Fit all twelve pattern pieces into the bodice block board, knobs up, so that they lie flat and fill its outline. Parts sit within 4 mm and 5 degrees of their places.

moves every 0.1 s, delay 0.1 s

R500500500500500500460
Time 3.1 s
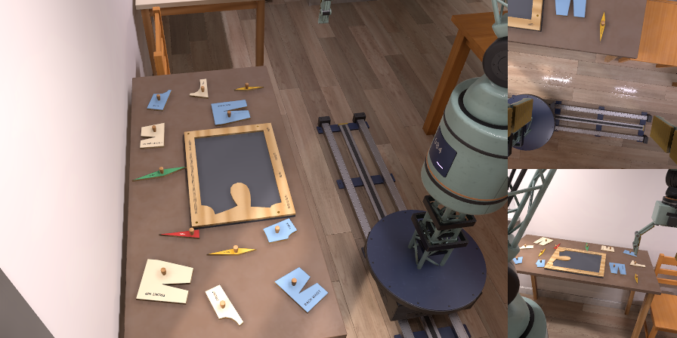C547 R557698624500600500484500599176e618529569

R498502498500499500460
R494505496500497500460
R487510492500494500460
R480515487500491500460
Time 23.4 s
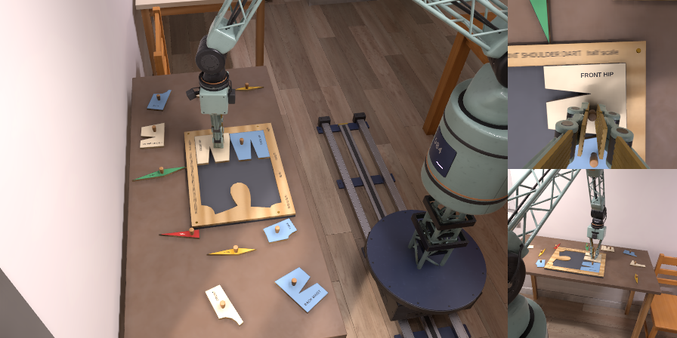C547 R474767532500600500501500600012e540585526

R500503500
hold
hold
R500500500500500500510
R500500500500500500509
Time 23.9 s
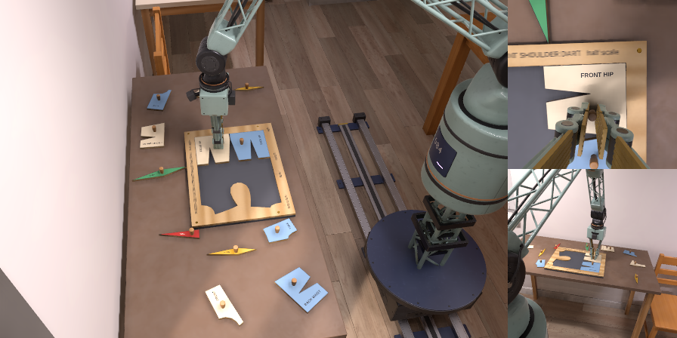C547 R474768532500600500501500600012e540586526

hold
hold
R500499500
R500494500
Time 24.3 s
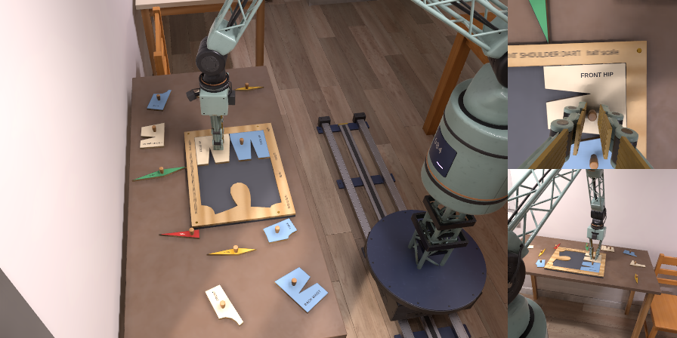C547 R474768532500600500501500600021e540586526

R500488500
R500481500
R501479499
R502484494
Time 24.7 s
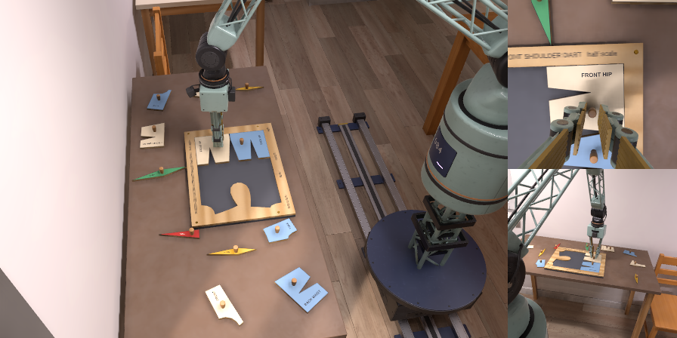C547 R474764532499600500501500600021e542582526

R502493487
R503498476500499499500
R505499466
R507499457500498500500
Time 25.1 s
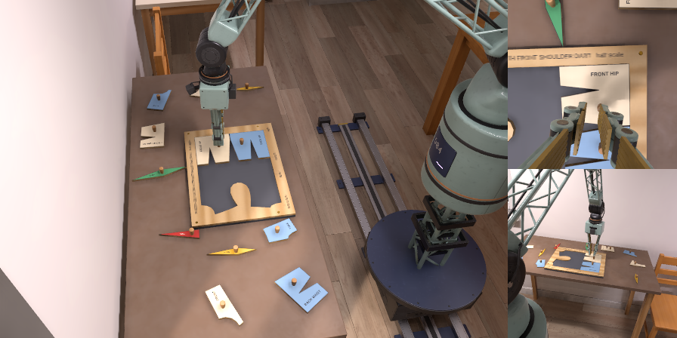C547 R475759527500600500500500600021e544579522

R508500452
R509500449500498499500
R509501449499498499500
R509500449499498500500
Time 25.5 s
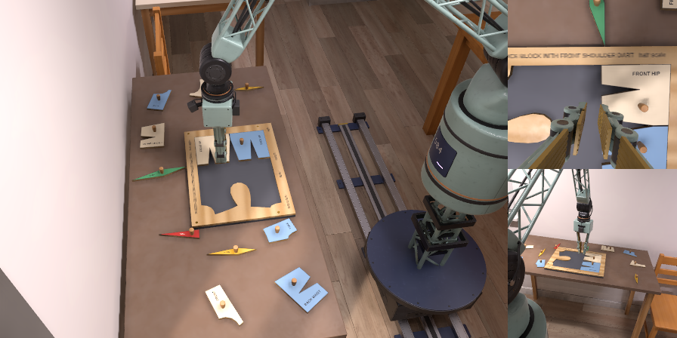C547 R479759506500600501498499600021e545577508

R509499449499498500500
R509500448499498499500
R509500449498498499500
R509500448498498500500
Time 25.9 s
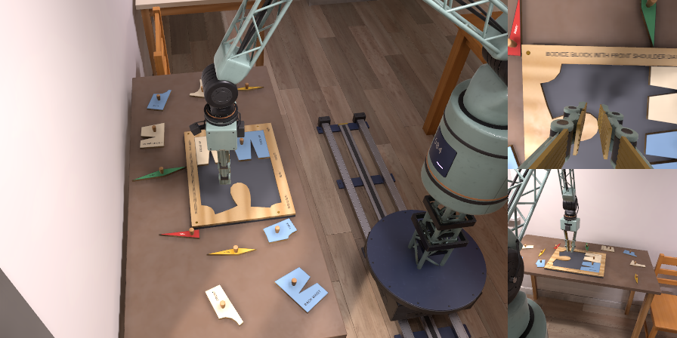C547 R482759486499600502495498600021e548576493

R509500448499498500500
R509500448499498499500
R509500449498498499500
R509500449498498500500
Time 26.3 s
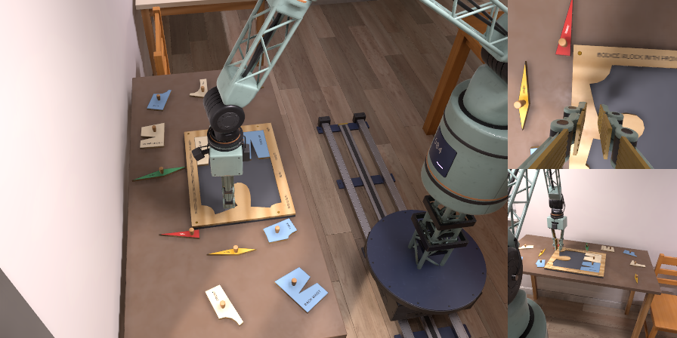C547 R487759460500600502492498600021e551577478

R508501450499498500500
R507501455499498500500
R507502461498498500500
R505505471
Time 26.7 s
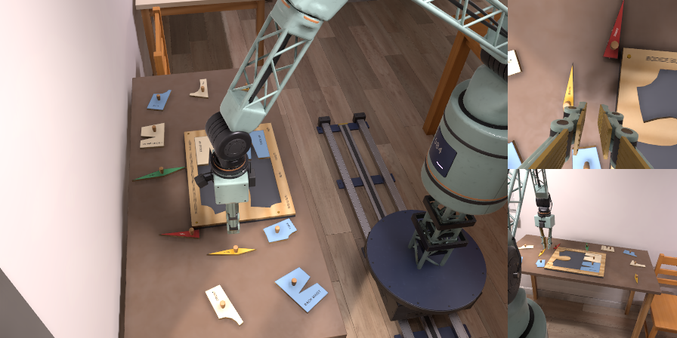C547 R490759439500600502489498599021e554579464

R503509481
R501510491
R501509497
R500507500499499500500
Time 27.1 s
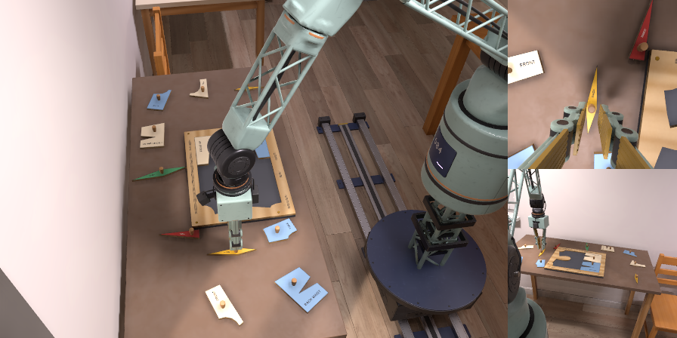C547 R492762430500600501488499599021e555582458

R500504500
R500501500
hold
hold
